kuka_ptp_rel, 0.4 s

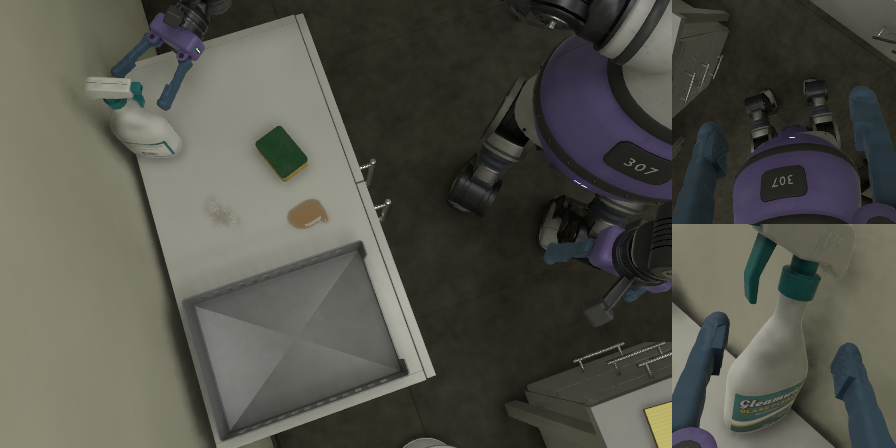R joints -25 67 43 59 -41 37 -76, 436 -836 180, 98 -15 -13, -15 -99 -1, 86. L joints 107 -4 -75 71 -78 108 -101, 439 -76 311, 0 0 -100, 0 -100 0, 100. Torso joints 179. Camera 683 -347 1046, -20 -9 -98, -44 90 0

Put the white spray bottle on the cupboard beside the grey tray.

R: PTP_REL {A1 24.31, A2 4.45, A3 -24.64, A4 -11.34, A5 4.06, A6 0.60, A7 -4.28}
R: GRIP(79.7)
